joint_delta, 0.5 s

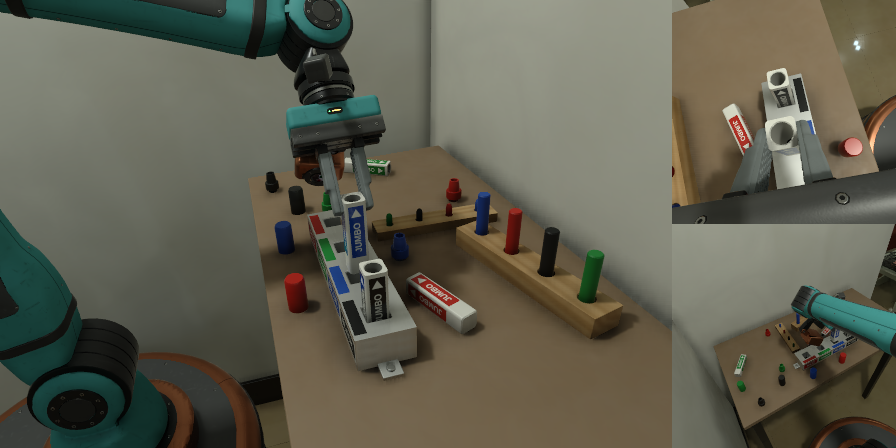R joints 8 -16 123 -41 77 -77, 454 -203 146, -11 -63 -77, -99 17 -1, 25. Camera 266 -667 402, 29 82 -49, 92 -38 -9

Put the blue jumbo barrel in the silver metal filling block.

R502501507496494503476
